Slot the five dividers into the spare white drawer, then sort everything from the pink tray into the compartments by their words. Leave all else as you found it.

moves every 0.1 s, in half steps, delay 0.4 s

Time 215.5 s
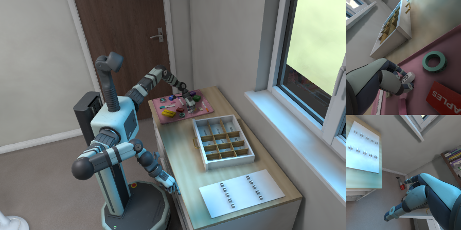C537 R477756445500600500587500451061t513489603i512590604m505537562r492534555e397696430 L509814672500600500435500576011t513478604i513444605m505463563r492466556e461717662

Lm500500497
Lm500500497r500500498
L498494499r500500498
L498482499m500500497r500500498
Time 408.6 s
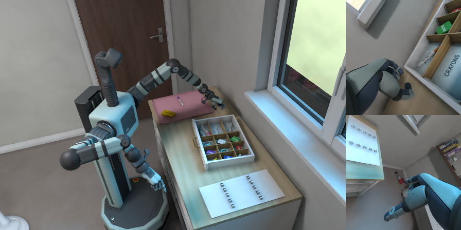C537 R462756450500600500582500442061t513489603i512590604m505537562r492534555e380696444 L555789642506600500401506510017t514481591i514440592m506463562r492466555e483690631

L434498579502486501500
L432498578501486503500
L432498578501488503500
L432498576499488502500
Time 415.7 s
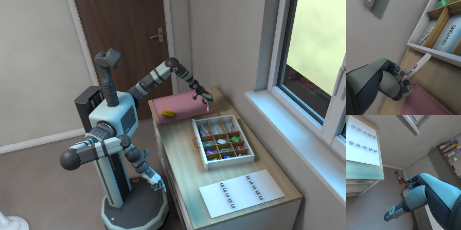C537 R461756450500600500582500442061t513489603i512590604m505537562r492534555e380696444 L545789652500599512400499507004t514474591i515452592m506463556r492466550e485690620

L567502423504514500500
L555514435503512499500
L543530451503510499500
L525536473
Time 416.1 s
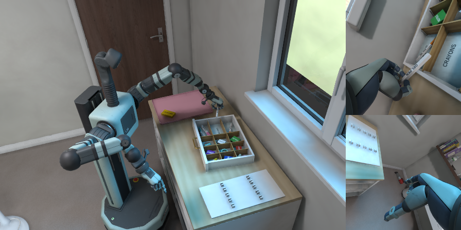C537 R461756450500600500582500442061t513489603i512590604m505537562r492534555e380696444 L561789635501599515402498518004t514474591i515452592m506463556r492466550e490695612

L508532491
L498518499499500497500
L496506502
hold
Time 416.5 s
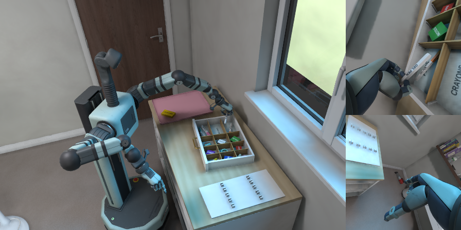C537 R462756450500600500582500442061t513489603i512590604m505537562r492534555e380696444 L572793621502598517404497526004t514474591i515452592m506463556r492466550e493705608

Lt501496498r500499499
hold
hold
hold
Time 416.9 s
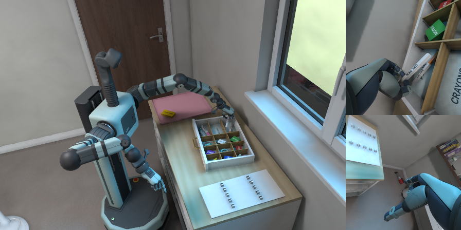C537 R461756450500600500582500442061t513489603i512590604m505537562r492534555e380696444 L573797621503598517404498526004t514474591i515452592m506463556r492466550e494707607

hold
hold
L499498502
hold
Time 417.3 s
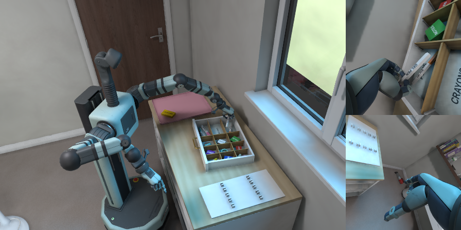C537 R461756450500600500582500442061t513489603i512590604m505537562r492534555e380696444 L573797621503598517404498526003t515474590i515452592m506463556r492465549e494707608

hold
L501506498502502501500
L503514495
L503520495
L501522498
L497524501
L497524501
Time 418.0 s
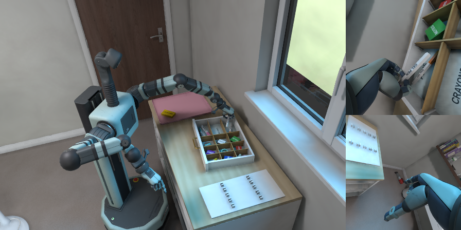C537 R461756450500600500582500442061t513489603i512590604m505537562r492534555e380696444 L573798621502598518404497527003t515474590i515452592m506463556r492465549e494709607

L497526501
L499524502
L499524502
L497522501
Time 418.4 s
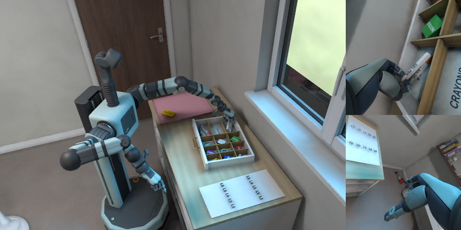C537 R461756450500600500582500442061t513489603i512590604m505537562r492534555e380696444 L574803620502598518404497527003t515474590i515452592m506463556r492465549e496713608

L497520501
L498516499t501497499i501502499
L497512501t500499500i500501500
Lt500501500i500499500
